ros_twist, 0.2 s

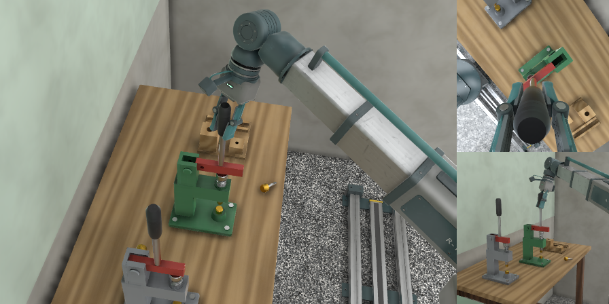R 647 -323 344, 19 26 -94, 80 -59 0, 25. Camera 570 428 1127, 5 -66 -75, -99 -15 6

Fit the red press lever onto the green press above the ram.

twist: {linear: {x: 0.052, y: 0.000, z: -0.007}, angular: {x: 0.00, y: 0.00, z: 0.00}}
gripper: {position: 0.000}
